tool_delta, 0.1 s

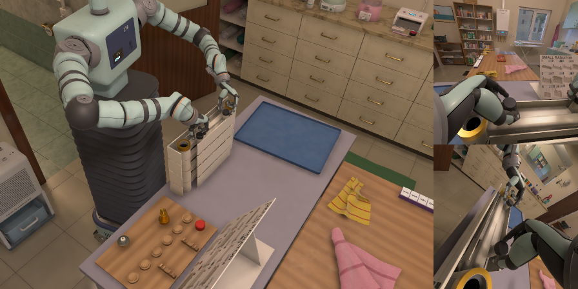R -29 870 954, -1 100 -1, 80 2 60, 21, tips 13 16 104, 13 64 105, 5 36 61. L 70 868 1096, -27 67 -69, -93 0 36, 21, tips 13 -15 104, 13 -63 105, 5 -36 62. Base. Camera 1968, 3 69 72, 100 -4 0

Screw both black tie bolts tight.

R500501499499500452501t500500500i500500500m500501501 L500500500500500500500t500500500i500501500m500500500 B500500500
